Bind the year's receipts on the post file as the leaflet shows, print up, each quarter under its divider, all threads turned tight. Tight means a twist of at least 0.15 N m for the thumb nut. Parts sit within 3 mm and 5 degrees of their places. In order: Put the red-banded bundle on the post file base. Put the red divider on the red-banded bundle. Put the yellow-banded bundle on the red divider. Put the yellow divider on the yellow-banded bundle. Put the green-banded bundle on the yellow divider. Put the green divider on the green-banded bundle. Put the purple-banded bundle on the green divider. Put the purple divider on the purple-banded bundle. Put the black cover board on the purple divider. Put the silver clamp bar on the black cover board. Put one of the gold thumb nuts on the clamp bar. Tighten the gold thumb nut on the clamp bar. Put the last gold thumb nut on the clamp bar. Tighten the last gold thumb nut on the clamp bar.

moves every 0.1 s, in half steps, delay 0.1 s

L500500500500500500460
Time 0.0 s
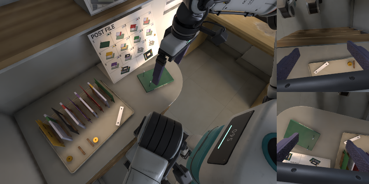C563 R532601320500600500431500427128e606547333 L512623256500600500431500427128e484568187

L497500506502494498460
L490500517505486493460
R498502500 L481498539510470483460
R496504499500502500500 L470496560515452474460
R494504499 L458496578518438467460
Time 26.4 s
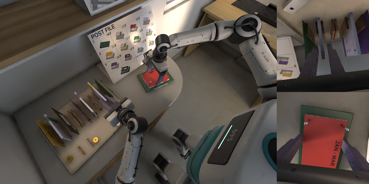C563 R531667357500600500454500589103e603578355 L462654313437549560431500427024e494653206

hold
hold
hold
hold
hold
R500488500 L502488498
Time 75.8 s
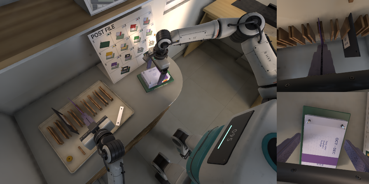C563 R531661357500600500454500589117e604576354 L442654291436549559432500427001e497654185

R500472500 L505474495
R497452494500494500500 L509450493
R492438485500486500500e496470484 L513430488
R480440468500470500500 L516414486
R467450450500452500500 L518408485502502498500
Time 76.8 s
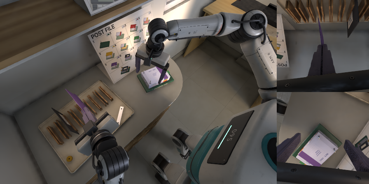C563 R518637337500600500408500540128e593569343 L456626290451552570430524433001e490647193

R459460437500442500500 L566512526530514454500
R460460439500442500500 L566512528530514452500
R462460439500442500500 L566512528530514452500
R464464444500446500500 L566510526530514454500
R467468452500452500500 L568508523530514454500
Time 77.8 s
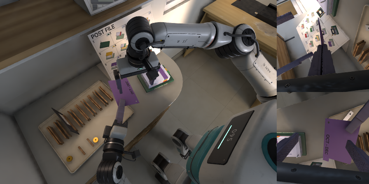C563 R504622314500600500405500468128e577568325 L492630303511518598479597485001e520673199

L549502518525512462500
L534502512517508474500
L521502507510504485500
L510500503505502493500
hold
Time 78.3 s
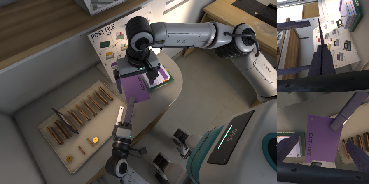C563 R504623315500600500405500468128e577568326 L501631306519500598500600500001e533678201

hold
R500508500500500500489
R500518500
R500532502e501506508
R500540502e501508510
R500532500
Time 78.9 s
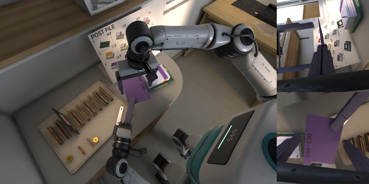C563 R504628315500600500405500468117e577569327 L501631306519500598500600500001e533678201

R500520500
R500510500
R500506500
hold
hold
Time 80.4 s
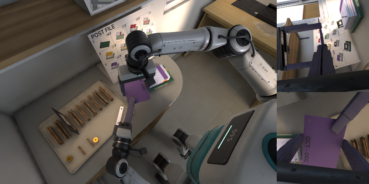C563 R504632315500600500405500468103e577571328 L501631306519500598500600500001e533678201

hold
hold
L500500500500500500513
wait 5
L499500494
L498500482
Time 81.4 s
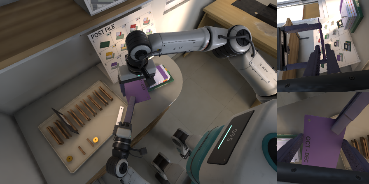C563 R504632315500600500405500468103e577571328 L501631306519500598500600500014e533678201

R504502503500504500500 L493502459
R510504511500510500500 L485500433
R518510526500522500500 L476502425493498509500
R528518541500538500500 L463504432483494524500
R537524554500550500500 L450506446477490537505e446476459
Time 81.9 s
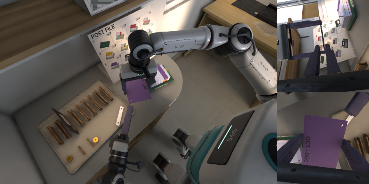C563 R506634319500600500402500481103e581570333 L496631291517505598495600496014e530676189

R545528563498556500500 L442506457470488546500e435470464
R547528564498558500500 L436506462468486551500
R547528564500560500500 L433508463466486551500
R547528564502560500500e547496534 L429508463466484551500
R547528566500560500500e547496532 L423508468468484551500
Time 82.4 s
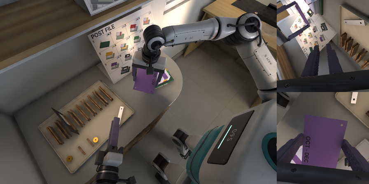C563 R519642336500600500406500535103e595570346 L479633279496536593455582466019e512665178

R547528566500560500500e546500530 L420512472468486551500
R547530566500558500500e544504528 L414514477466486551500
R545528563500556500500e542504525 L407514480466484551500
R542524557500552498500 L401512483468484551500
R534520544500542500500 L403512487470486548500
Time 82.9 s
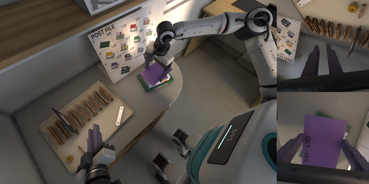C563 R531649353499600500439500579103e607571353 L455636272461553576432539438019e502654173

R522514529500528500500 L408514490472486544500
R512506517500516500500 L425510494477488537500
L449506497485492524500
R500500502 L473504497492496513500
hold
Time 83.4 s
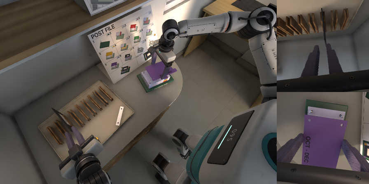C563 R536652359500600500455500589103e610571355 L436639270437550560432501427019e498650173

hold
R500500498
hold
R494502497 L498504502
R483504490 L493512507
R478508489 L487524512
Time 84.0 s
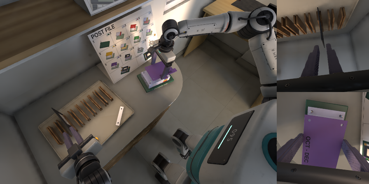C563 R535652359500600500455500589103e608572354 L435640270436550559432500427019e498650173

R483510490 L482536518
R489514493 L481542521502500500500
R496520497 L479544521
R500524500 L480538517
R500528500 L486528514
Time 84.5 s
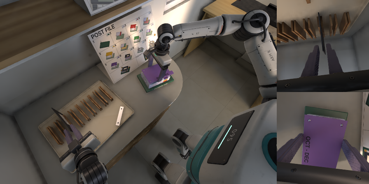C563 R531656357500600500455500589103e605574354 L430650275437550559432500427019e500654177

R500522500 L493514507
R500510500 L496504503
hold
hold
R500502500500500500514 L502500502500500500481
hold
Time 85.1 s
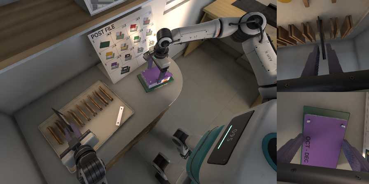C563 R531660357499600500455500589103e605575354 L428653277437549559432500427019e501655178

L500500500
hold
R500500500
hold
hold
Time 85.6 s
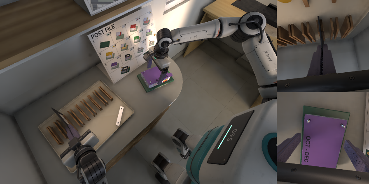C563 R531660357500600500455500589117e605575354 L428653277436549559432500427003e501655178

hold
R500488500 L502490498
R500474498500498500500 L505474495
R495454493500492500500 L509448493
R490442483500484500500 L513428488
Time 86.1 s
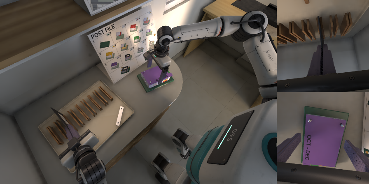C563 R531654356499600500453500588117e605573354 L429647276436549559432500427002e499653178

R477446465500466498500e479478479 L516414486
R467454450500450500500e466478472 L520408487502500500500
R460460441502444500500e464486472 L527422494505502491500
R460460439502442500511e462494473 L541444505512506482500
R462462439500442500500e460494469 L557472521518510471500
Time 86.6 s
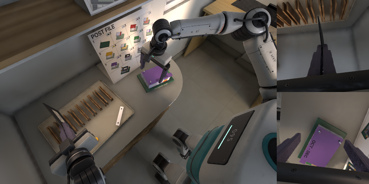C563 R522641343500600500419500559117e597569347 L437626274441551563431508428002e491645181

R460460441500442500500 L571496533525512462500
R460460441500442500500 L578508542528512456500
R460460439500442500500 L582514544530514454500
R460460439500442500500 L583514546530514454500
R462462440500442500500 L582512544530514454500
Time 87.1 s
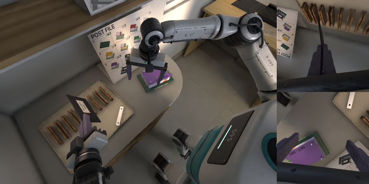C563 R511630326500600500400500507128e585568336 L458627285471550582436553445002e496654188

R464466444500446500500 L582510544530514452500
R469470452500454500500 L582510544530514452500
R477478465500466500500 L582508542530514454500e565556534
R485486480500480500500 L582506542532514453500
R493494493500492502500 L582506542532514453500
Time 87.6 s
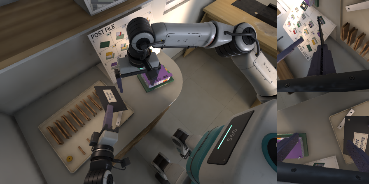C563 R504623315500600500405500469128e577568326 L481630296501530596464589473002e512668197

R498500498500498502500 L580506540530514454500
L571504535527512458500
L560504530523512463500
L543502521517508474500
L526502513510504485500
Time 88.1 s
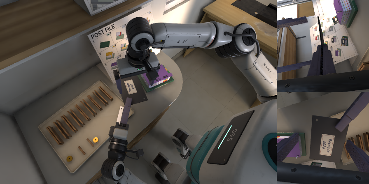C563 R504623314500600500405500468128e577568326 L498631305518503598497600498002e531677203

L513500506505502493500
L504500501502502498500
hold
hold
R500508500500500500493
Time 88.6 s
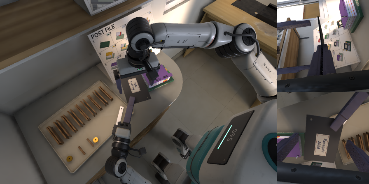C563 R504623314500600500405500468128e577568326 L500631306519500598501600500002e533678203

R500518500500500498500
R500532502
R500540502
R500532502
R500520500
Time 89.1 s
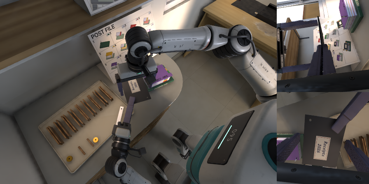C563 R504631315501600500405501468121e577571328 L500631306519500598501600500002e533678203

R500510500
R500506500
hold
hold
R500500500500498500480
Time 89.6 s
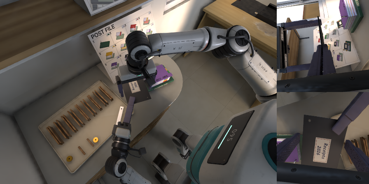C563 R504632315500600500405500468121e577571329 L500631306519500598500600500002e533678203

hold
hold
hold
hold
hold
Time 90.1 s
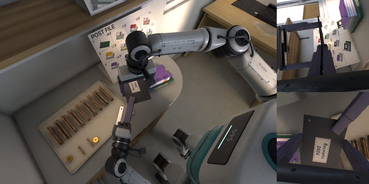C563 R504632315500600500405500468107e577571329 L500631306519500598501600500002e533678203

hold
hold
L500500500500500500513
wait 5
L499500492
L495500480
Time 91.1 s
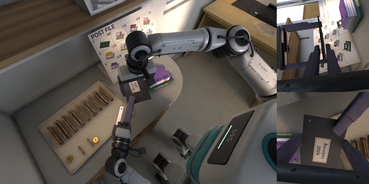C563 R504632315501600500405501468107e577571329 L500631306519500598501600500015e533678203

R503500504500504500500 L493502459e505502479
R508504511500512500500 L487502433498500502500e505500463
R517510524500524500500 L493508428491506509500
R530518540500536500500e529490533 L503520445480516519500
R538524556500548500500 L511532464471524528522
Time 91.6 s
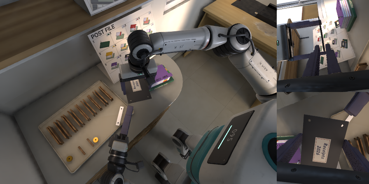C563 R506634319500600500402500480107e581570333 L498632291522506597495600495015e529676193

R544526561500556500500 L517538476466528535500
R547528564500560500500 L519542479463530537500
R547528564500560500500 L515540478461530537500
R547528564500560500500 L507536473461530537500
R549528566500560500500 L498532468461530539500e411428496
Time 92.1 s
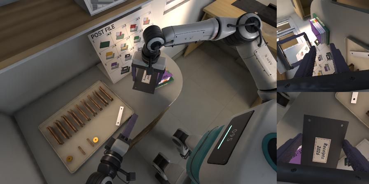C563 R519642336500600500406500534107e595570346 L502643284538547580459586469037e506663188

R549528566500560500500 L487526463461530539500e407406482
R547528564500560500500 L474520457461530537500e410388476
R544528561500556498500 L463512450461530537500e423382482
R542526557500552500500 L454506445461530537500e439388494
R534520546500542500500 L444502443461530537500e452398504
